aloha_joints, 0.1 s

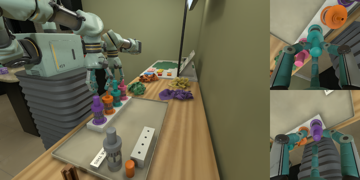R joints 119 32 -109 121 -97 91 25, 399 -119 229, -1 0 -100, -86 -50 1, 45, tips 0 -30 147, 26 15 147, -26 15 146. L joints 86 25 -76 126 -131 128 -54, 366 71 185, 0 0 -100, -33 -94 0, 24, tips 0 22 146, 16 -9 146, -17 -10 146. Torso joints 403. Base. Camera 739 -537 431, -35 85 -39, 93 37 -2
[1.508, 0.430, -1.326, 2.194, -2.292, 2.237, -0.943, 0.17, 0.000, 0.022, 0.146, 0.016, -0.009, 0.146, -0.017, -0.010, 0.146, 2.071, 0.553, -1.895, 2.105, -1.692, 1.584, 0.441, 0.31, 0.000, -0.030, 0.147, 0.026, 0.015, 0.147, -0.026, 0.015, 0.146, 0.403, 0.000, 0.000, 0.000]

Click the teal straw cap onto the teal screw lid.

[1.475, 0.430, -1.324, 2.199, -2.330, 2.250, -0.822, 0.06, 0.000, 0.006, 0.139, -0.002, 0.002, 0.136, 0.003, 0.002, 0.135, 2.071, 0.554, -1.896, 2.105, -1.692, 1.584, 0.440, 0.31, 0.000, -0.030, 0.146, 0.026, 0.016, 0.147, -0.026, 0.016, 0.147, 0.403, 0.000, 0.000, 0.000]
